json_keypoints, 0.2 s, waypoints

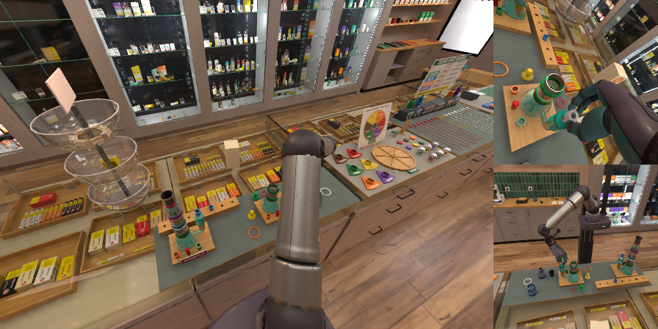R 534 -336 200, 1 0 -100, 71 71 1, 14, tips 16 33 124, 24 62 125, 6 61 125, -10 43 56, -22 42 50. Base. Camera 19 117 866, 68 -31 -67, -41 -91 0
{"arm": {"points": [533.0, -335.5, 319.9, 522.4, -347.8, 199.8, 546.4, -323.7, 200.1], "thumb": [15.9, 32.8, 124.4], "index": [24.3, 62.4, 125.3], "middle": [6.0, 61.2, 124.9], "ring": [-9.9, 43.1, 55.8], "little": [-22.3, 41.9, 50.4]}, "base": [0.0, 0.0, 0.000]}

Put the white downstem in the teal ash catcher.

{"arm": {"points": [534.3, -335.8, 302.0, 527.3, -342.8, 181.9, 541.5, -328.7, 182.0], "thumb": [16.1, 44.2, 121.2], "index": [23.1, 55.8, 123.4], "middle": [5.9, 56.9, 123.4], "ring": [-10.0, 43.3, 55.7], "little": [-21.7, 41.1, 50.9]}, "base": [-0.1, 0.2, 0.000]}
